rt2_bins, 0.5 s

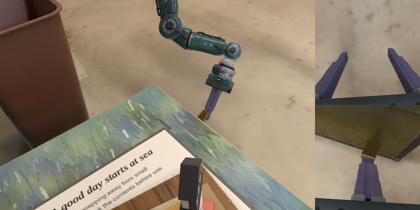R 379 -333 227, 18 -68 -71, -97 -25 0, 0. L 395 297 327, 1 -1 -100, 2 -100 1, 80. Camera 896 -810 926, -64 37 -67, 58 81 -11

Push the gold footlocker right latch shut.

0 128 82 148 128 128 128 255 128 128 128 128 128 128 0
